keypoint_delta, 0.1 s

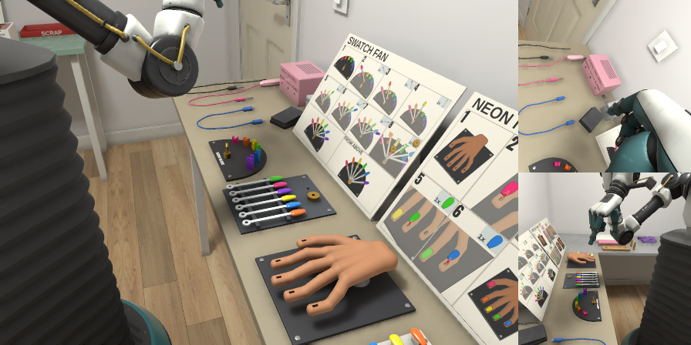R -124 165 947, 0 100 0, 56 0 83, 72, tips 15 -12 123, 16 105 124, 6 44 74, -10 40 66, -21 39 60. Base. Camera 1299, 0 54 84, 100 0 0

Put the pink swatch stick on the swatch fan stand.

R505506500496498505493500497t500505501i499495501m500500500r500500500l500500500 B500500500
